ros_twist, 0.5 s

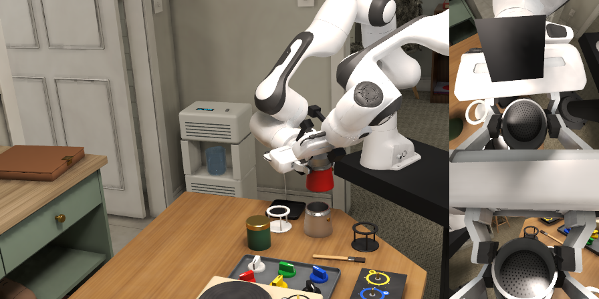R 574 -48 145, -5 98 -21, 100 5 0, 65. L 575 -42 183, -2 -69 -73, -100 4 -1, 56. Camera 1516 1182 789, -44 -82 -35, -87 50 -7

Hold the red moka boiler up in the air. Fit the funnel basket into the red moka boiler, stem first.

right_twist: {linear: {x: 0.000, y: 0.000, z: 0.000}, angular: {x: 0.00, y: 0.00, z: 0.00}}
right_gripper: {position: 0.055}
left_twist: {linear: {x: 0.001, y: 0.001, z: -0.021}, angular: {x: -0.01, y: 0.01, z: -0.05}}
left_gripper: {position: 0.046}
